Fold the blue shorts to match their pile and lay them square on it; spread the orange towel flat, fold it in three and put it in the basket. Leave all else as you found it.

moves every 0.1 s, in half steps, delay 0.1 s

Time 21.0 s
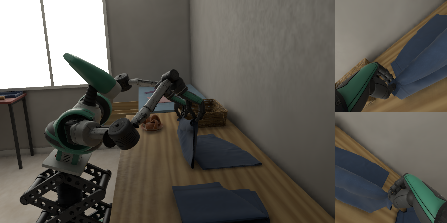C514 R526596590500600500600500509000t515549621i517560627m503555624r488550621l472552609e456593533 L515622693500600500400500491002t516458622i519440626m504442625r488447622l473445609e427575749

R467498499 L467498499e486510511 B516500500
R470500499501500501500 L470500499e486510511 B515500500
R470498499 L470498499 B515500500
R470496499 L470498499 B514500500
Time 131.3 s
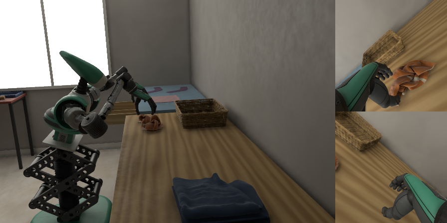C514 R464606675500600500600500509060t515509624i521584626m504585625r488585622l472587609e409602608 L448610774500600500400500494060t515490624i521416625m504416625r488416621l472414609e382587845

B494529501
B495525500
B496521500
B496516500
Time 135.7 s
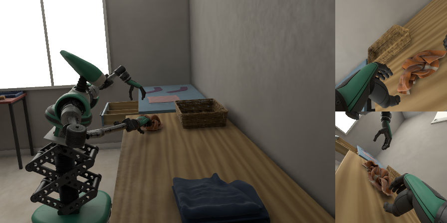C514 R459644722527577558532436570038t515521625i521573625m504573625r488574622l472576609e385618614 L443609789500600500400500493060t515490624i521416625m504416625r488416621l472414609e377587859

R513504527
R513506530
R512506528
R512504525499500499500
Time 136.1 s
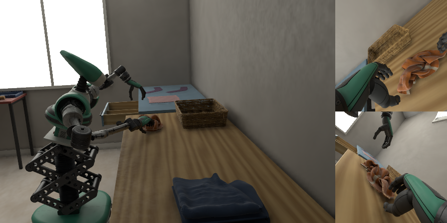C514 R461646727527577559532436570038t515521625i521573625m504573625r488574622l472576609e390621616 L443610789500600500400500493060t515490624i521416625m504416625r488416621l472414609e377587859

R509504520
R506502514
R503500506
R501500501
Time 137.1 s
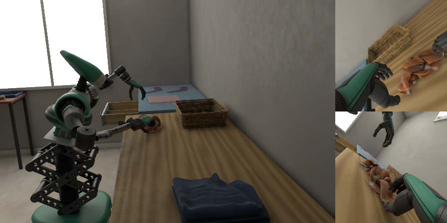C514 R463646731527577558532436570031t515524625i521570625m504570625r488571622l472571609e394623619 L443610789500600500400500493060t515490624i521416625m504416625r488416621l472414609e377587859

Rt500504500i500495500m500495500r500495500l501495500
Rt500505500i500495500m500495500r500495500l500495500
Rt500505500i500495500m500495500r500494500l500495500
Rt500504500i500495500m500495500r500494500l500495500
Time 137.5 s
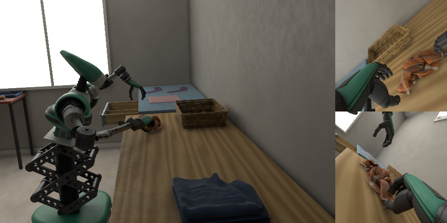C514 R463646731527577558532436570020t515529625i521564625m504565625r488565622l473566609e394623619 L443610789500600500400500493060t515490624i521416625m504416625r488416621l472414609e377587859

Rt500505500i500495500m500495500r500494500l500495500
Rt499505500i500494500m500495500r500494500l500495500
Rt499505500i500494500m500495500r500494500l500495500
Rt500505500i500494500m500495500r500494500l500495500
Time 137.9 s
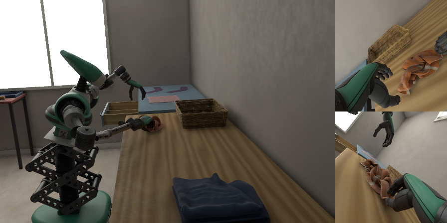C514 R463646731527577558532436570008t515535625i521558626m504558625r488557622l472559609e394623619 L443610789500600500400500493060t515490624i521416625m504416625r488416621l472414609e377587859

Rt500505500i500494500m500495500r500494500l500495500
Rt500506500i500494499m500495500r500494500l500495500
Rt500507499i500494498m500494499r500495499l500495500
Rt500508499m500494499l501496500
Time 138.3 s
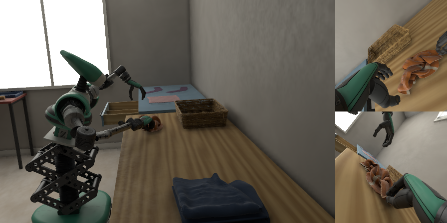C514 R463646731527577558532436570000t515539626i521550626m504553626r488549622l472552609e394623619 L443610789500600500400500493060t515490624i521416625m504416625r488416621l472414609e377587859

Rt501510497m500497498
Rt503522491i499490496m500493496
Rt504534483i498483493m501489494
Rt505536481i498481491m501487493
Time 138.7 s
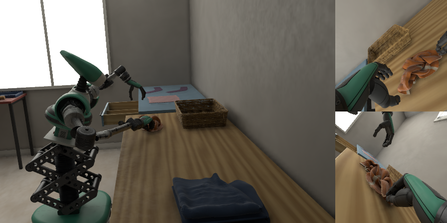C514 R463646731527577558532436570000t515542625i521550625m504554627r488547621l473549609e394623619 L443610789500600500400500493060t515490624i521416625m504416625r488416621l472414609e377587859

hold
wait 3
R499496499
R497490497
R496484493
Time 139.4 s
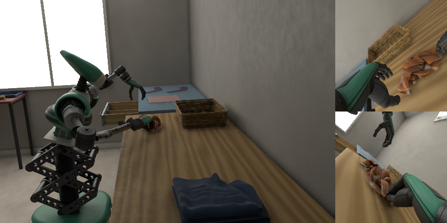C514 R463646731527577558532436570000t514543624i521549625m504554627r488547621l473549609e394622619 L443610789500600500400500493060t515490624i521416625m504416625r488416621l472414609e377587859

R496480490
R496478490
R496476490501500501500
R494474489
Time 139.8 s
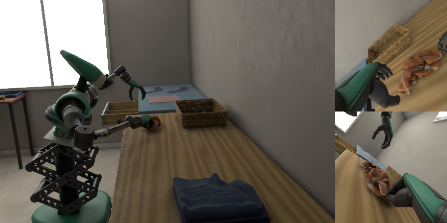C514 R462642729527577558532436570000t514543624i521549625m504554627r488547621l473549609e392620617 L443610789500600500400500493060t515490624i521416625m504416625r488416621l472414609e377587859

R494474489
R496476490
R494480492
R496484493
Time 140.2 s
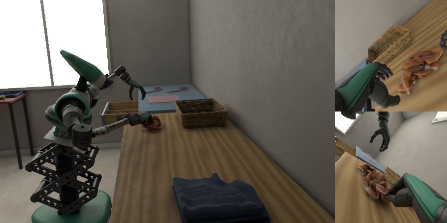C514 R461638727527577558532436570000t514543624i521549625m504554627r488547621l473549609e391618616 L443610789500600500400500493060t515490624i521416625m504416625r488416621l472414609e377587859

R497486494
hold
hold
hold
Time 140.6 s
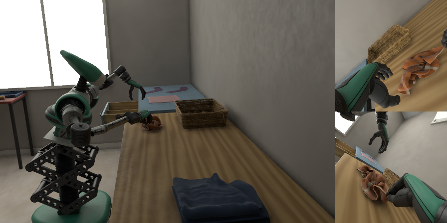C514 R460635726527577559532436570000t514543624i521549625m504554627r488547621l473549609e390617615 L443610789500600500400500493060t515490624i521416625m504416625r488416621l472414609e377587859

hold
hold
R500500500
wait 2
R500494497 L500498500500502497500t500493500i500505500m500505500r500505500l500505500
R501486496 L501496501500506494500
R504476493 L503494503497510492500i500505500m500505500r500505500l500505500
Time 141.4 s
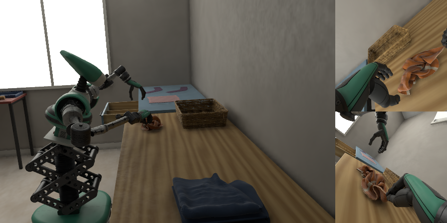C514 R461634726526577558532436570000t514543624i521549625m504554627r488547621l473549609e390616615 L443609790502600500400502495051t515486624i521420625m504419625r488419621l472418609e377587859

R506470491501502499500 L504492504497514489500t501500500i500501500m501500500r500504500l500503500
R506466489 L504490504498516487500t501492499i500504500m500502500
R506462489 L504490504497516486500t500499500i500502500m500502500
R507458487501502499500 L504490504497516486500t500492499i500505500m500503500
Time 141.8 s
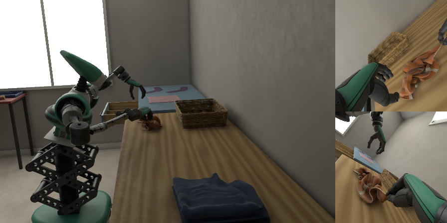C514 R462627724527576559532435569000t514543624i521549625m504554627r488547621l473549609e389614614 L445607790510599498401510506043t515480624i521423625m504422625r488423622l472421609e371590861

R507458487 L506490506498516484500t500502500i500501500m500502500
R507458487e500482497 L504490504498518484500
R510458487503502500500 L504492504496518484500i500498500
R508456489 L504492504496518484500
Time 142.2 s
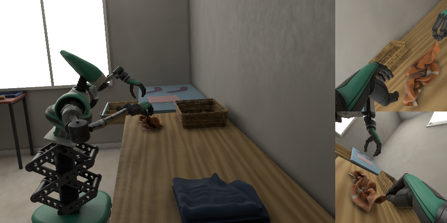C514 R464619721529575559533434568000t514543624i521549625m504554627r488547621l473549609e389611614 L446605791521598494404521517043t515482624i521424625m504424625r488423622l472421609e365593863

R508458489 L504494504497518486500
R510456487 L504494504497518486500
R510456487501502499500 L506494503497516486500
R510454487 L506494503496516484500
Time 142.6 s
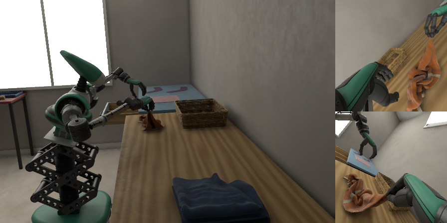C514 R465611719529575560533434567000t514543624i521549625m504554627r488547621l473549609e389610614 L447604792529595490409530528044t515482624i521423625m504424625r488423622l472421609e360595864

R510454487501502499500 L506494503497516486500
R510454487501502499500 L506494503496516487500
R510454487504502499500 L507496501493516490500
R511452486504502499500 L507496501491516492500
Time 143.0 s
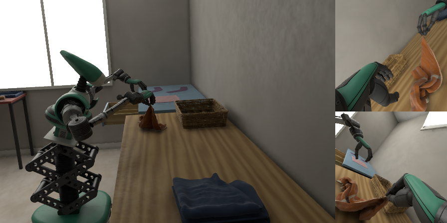C514 R468600716531574560533432565000t514543624i521549625m504554627r488547621l473549609e391609614 L449603792537591483417541538044t515482624i521423625m504424625r488423622l472421609e353598864

R513452487503502497500 L506496503493516493500
R513452487503502497500 L506494503494516492500
R513452487504504499500 L506496503493516490500
R514450486504504499500e510486504 L506496500491516492500
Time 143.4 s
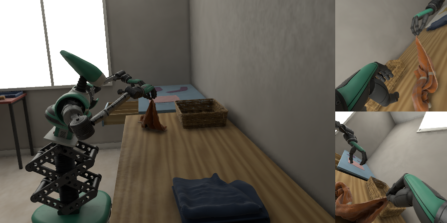C514 R471591713533572562534430563000t514543624i521549625m504554627r488547621l473549609e393608615 L451602792540588474424547545044t515482624i521423625m504424625r488423622l472421609e350599865

R514450486 L504496501491516492500
R515448487503502497500 L506496503494514492500
R514450489503502497500 L506498503494514492500
R515450487503504497500 L507496501493516493500
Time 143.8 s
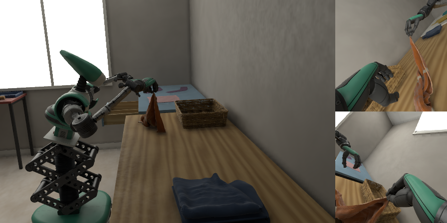C514 R474580711535570563534428561000t514543624i521549625m504554627r488547621l473549609e397606617 L452601792542584466432554550044t515482624i521423625m504424625r488423622l472421609e349599864

R517448486504504499500 L507496501491516492500
R517448486504502499500 L507496501491516492500
R515446487503502497500 L506496503493516490500
R515446487503502497500 L506498503494516492500
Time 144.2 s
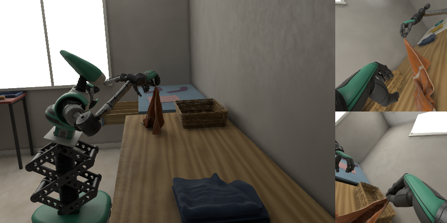C514 R477570708537568564534427559000t514543624i521549625m503554627r488547621l473549609e401604620 L454600792542580457441561554044t515482624i521423625m504424625r488423622l472421609e349600864

R517446486503504497500 L506498500494516492500
R517446486504504499500 L506498500491516492500
R517444486504502499500 L506498503491514492500
R517448489503502497500e521478515 L506498503494514492500
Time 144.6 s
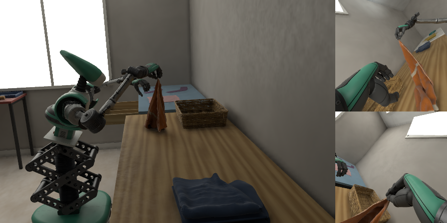C514 R480560705538566565534425557000t514543624i521549625m503554627r488547621l473549609e405602622 L455600792542575449450566556044t515482624i521423625m504424625r488423622l472421609e350600865

R515454490503502497500e517478514 L506498503494512492500
R511464491 L504500501494510494500
R507472493501502499500 L503498500496508496500
R504486496
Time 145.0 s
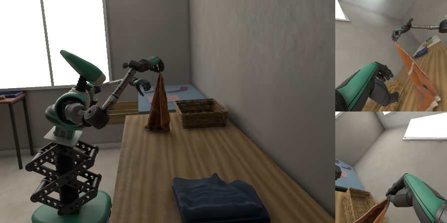C514 R483551704540565565534424555000t514543624i521549625m503554627r488547621l473549609e409598625 L456600793541571443458570557044t515482624i521423625m504424625r488423622l472421609e352599865

hold
hold
hold
hold
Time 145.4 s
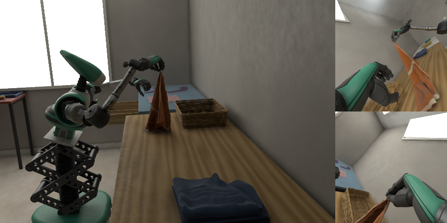C514 R484550703540564565534423555000t514543624i521549625m503554627r488547621l473549609e410597626 L456600793541571442459571558044t515482624i521423625m504424625r488423622l472421609e352599865

hold
hold
hold
hold
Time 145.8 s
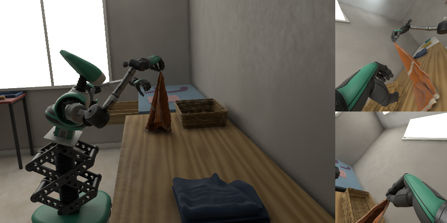C514 R484550703540564565534423555000t514543624i521549625m503554627r488547621l473549609e410598626 L456600793541571442459571558044t515482624i521423625m504424625r488423622l472421609e352599865

hold
hold
hold
hold
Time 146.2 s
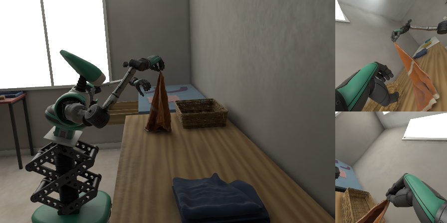C514 R484550703540564565534423555000t514543624i521549625m503554627r488547621l473549609e410598626 L456600793541571442459571558044t515482624i521423625m504424625r488423622l472421609e352599865

hold
hold
hold
hold
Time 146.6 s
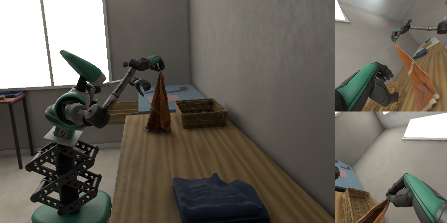C514 R484550703540564565534423555000t514543624i521549625m503554627r488547621l473549609e410598626 L456600793541571442459571558044t515482624i521423625m504424625r488423622l472421609e352599865

hold
hold
hold
hold
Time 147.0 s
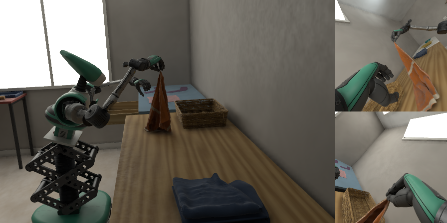C514 R484550703540564565534423555000t514543624i521549625m503554627r488547621l473549609e410598626 L456600793541571442459571558044t515482624i521423625m504424625r488423622l472421609e352599865

hold
hold
hold
hold
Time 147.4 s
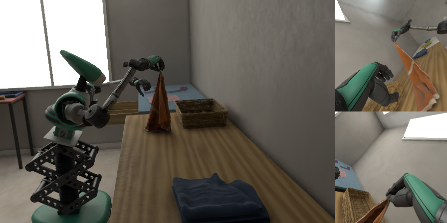C514 R484550703540564565534423555000t514543624i521549625m503554627r488547621l473549609e410598626 L456600793541571442459571558044t515482624i521423625m504424625r488423622l472421609e352599865

hold
hold
hold
hold
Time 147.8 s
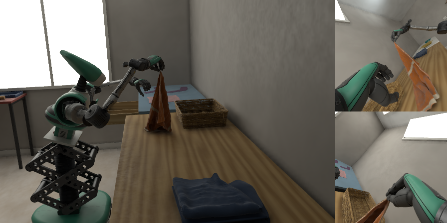C514 R484550703540564565534423555000t514543624i521549625m503554627r488547621l473549609e410598626 L456600793541571442459571558044t515482624i521423625m504424625r488423622l472421609e352599865

hold
hold
hold
hold
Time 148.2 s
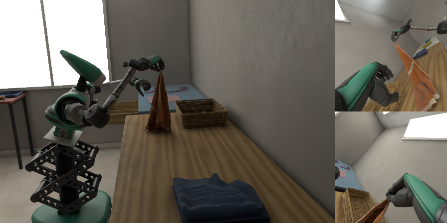C514 R484550703540564565534423555000t514543624i521549625m503554627r488547621l473549609e410598626 L456600793541571442459571558044t515482624i521423625m504424625r488423622l472421609e352599865

hold
hold
hold
hold
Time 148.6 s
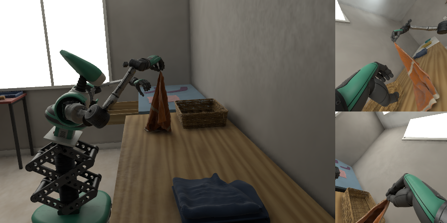C514 R484550703540564565534423555000t514543624i521549625m503554627r488547621l473549609e410598626 L456600793541571442459571558044t515482624i521423625m504424625r488423622l472421609e352599865

hold
hold
hold
hold
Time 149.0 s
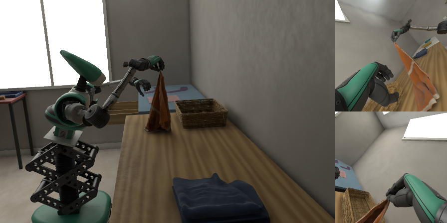C514 R484550703540564565534423555000t514543624i521549625m503554627r488547621l473549609e410598626 L456600793541571442459571558044t515482624i521423625m504424625r488423622l472421609e352599865

hold
hold
hold
hold
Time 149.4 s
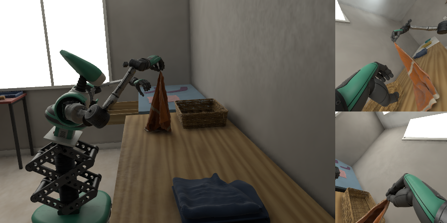C514 R484550703540564565534423555000t514543624i521549625m503554627r488547621l473549609e410598626 L456600793541571442459571558044t515482624i521423625m504424625r488423622l472421609e352599865

hold
hold
hold
hold
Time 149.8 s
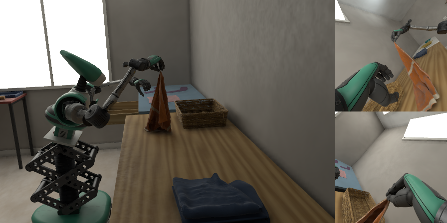C514 R484550703540564565534423555000t514543624i521549625m503554627r488547621l473549609e410598626 L456600793541571442459571558044t515482624i521423625m504424625r488423622l472421609e352599865

hold
hold
hold
hold
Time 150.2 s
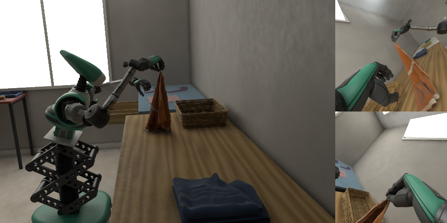C514 R484550703540564565534423555000t514543624i521549625m503554627r488547621l473549609e410598626 L456600793541571442459571558044t515482624i521423625m504424625r488423622l472421609e352599865

hold
hold
hold
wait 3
B500497500
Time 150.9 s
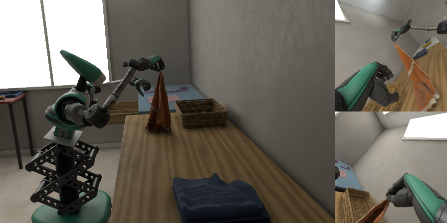C514 R484550703540564565534423555000t514543624i521549625m503554627r488547621l473549609e410598626 L456600793541571442459571558044t515482624i521423625m504424625r488423622l472421609e352599865

B501490500
B502480500
B504470500
B505460500
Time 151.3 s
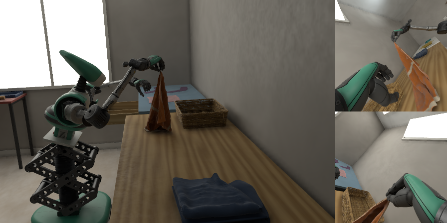C514 R485550699540565565534424555000t514543624i521549625m503554627r488547621l473549609e410597622 L457600788541571442459571557044t515482624i521423625m504424625r488423622l472421609e353599861

B505451500
B505444500
B506438500
B507434499
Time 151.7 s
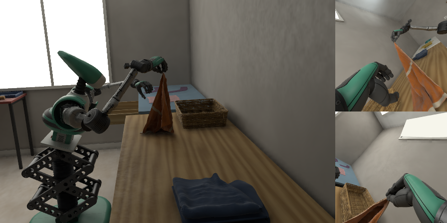C514 R489550674540564565534424555000t514543624i521549625m503554627r488547621l473549609e415597597 L461600764541571442459571558044t515482624i521423625m504424625r488423622l472421609e358599836

B508430499
B508428500
B508428500
B508430500
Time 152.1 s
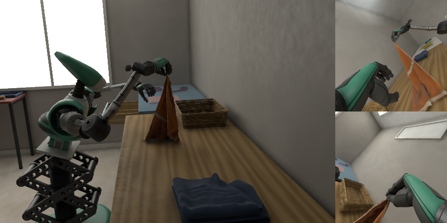C514 R495550645540564565534423555000t514543624i521549625m503554627r488547621l473549609e420598568 L467600734541571442459571558044t515482624i521423625m504424625r488423622l472421609e363599807

B507432499
B507436500
B506442500
B506450500
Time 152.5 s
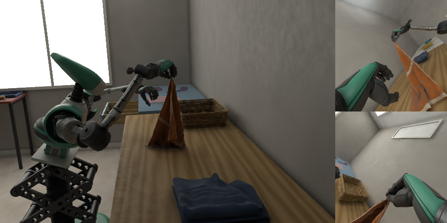C514 R499550621540564565534423555000t514543624i521549625m503554627r488547621l473549609e424598547 L472600710541571442459571558044t515482624i521423625m504424625r488423622l472421609e368599786

B504458500
B503466500
B502476500
B502486499
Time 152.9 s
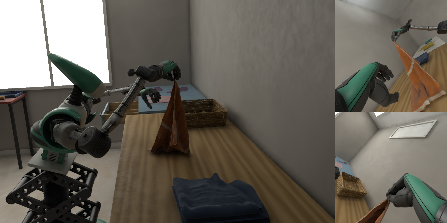C514 R503550603540564565534423555000t514543624i521549625m503554627r488547621l473549609e428598527 L475600693541571443459570558044t515482624i521423625m504424625r488423622l472421609e371599766

hold
hold
hold
hold
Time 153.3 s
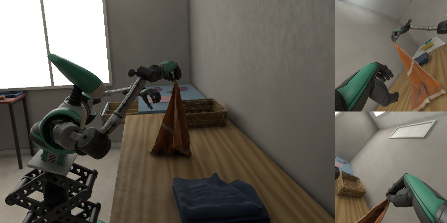C514 R503550603540564565534424555000t514543624i521549625m503554627r488547621l473549609e428598526 L475600692541571442459571558044t515482624i521423625m504424625r488423622l472421609e372599764

hold
hold
hold
hold
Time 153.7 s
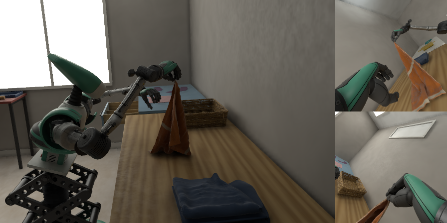C514 R503550602541564565534423555000t514543624i521549625m503554627r488547621l473549609e428598526 L475600692541571442459571558044t515482624i521423625m504424625r488423622l472421609e372599764

hold
hold
hold
hold
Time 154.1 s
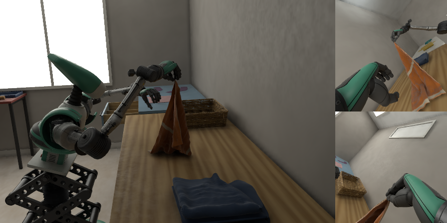C514 R503550603541564565534423555000t514543624i521549625m503554627r488547621l473549609e428598526 L475600692541571442459571558044t515482624i521423625m504424625r488423622l472421609e372599764

hold
hold
hold
hold
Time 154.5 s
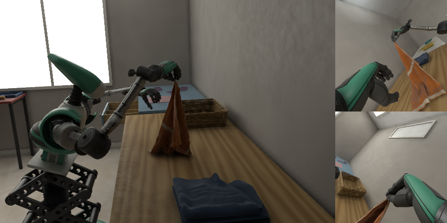C514 R503550603541564565534423555000t514543624i521549625m503554627r488547621l473549609e428598526 L475600692541571442459571558044t515482624i521423625m504424625r488423622l472421609e372599764

hold
hold
hold
hold
